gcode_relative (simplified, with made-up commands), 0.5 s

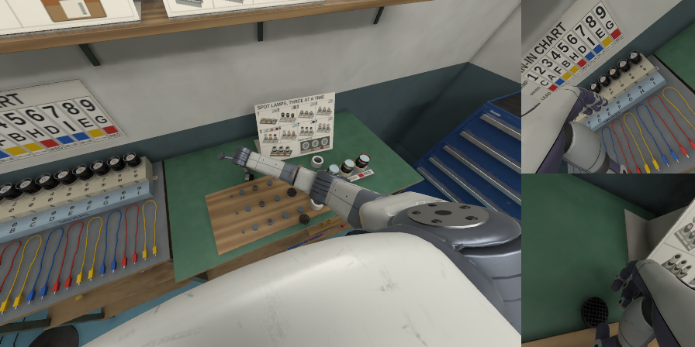R 600 -164 35, -15 4 -99, 81 -57 -15, 30, tips 16 15 107, 16 78 108, 6 43 74, -10 40 66, -21 39 59. L 412 469 401, 0 0 -100, -100 0 0, 96, tips 15 12 123, 21 -106 124, 4 -106 125, -13 -107 122, -28 -104 102. Base. Head -22 55. Camera 117 -27 746, 53 -21 -82, -37 -93 0

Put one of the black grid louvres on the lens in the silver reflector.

T1 G91 G1 X-5.6 Y1.8 Z-27.2 A-0.5 B0.8 C-4.2 S30.0
